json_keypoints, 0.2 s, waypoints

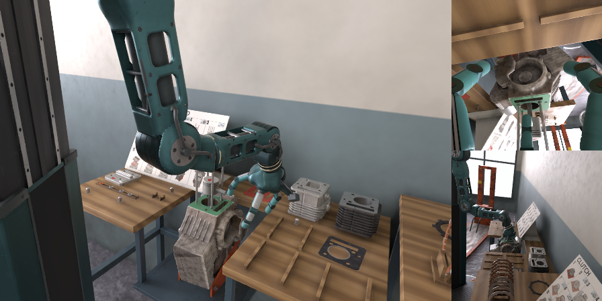R 320 274 72, -31 21 -93, -92 -30 24, 123, tips 0 -68 153, 59 34 152, -63 36 153. Base. Camera 180 -445 485, 9 94 -32, 100 -8 4
{"arm": {"points": [356.8, 248.3, 183.0, 385.5, 295.3, 54.7, 253.9, 252.6, 88.8], "thumb": [0.0, -68.3, 152.7], "index": [59.1, 34.1, 152.2], "middle": [-62.5, 36.1, 153.2]}, "base": [0.0, 0.0, 0.000]}

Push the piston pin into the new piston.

{"arm": {"points": [356.6, 248.8, 183.2, 385.2, 295.6, 55.0, 253.9, 252.9, 88.9], "thumb": [0.0, -67.9, 152.6], "index": [59.4, 34.2, 152.1], "middle": [-60.6, 35.1, 152.1]}, "base": [-0.2, 0.0, 0.000]}
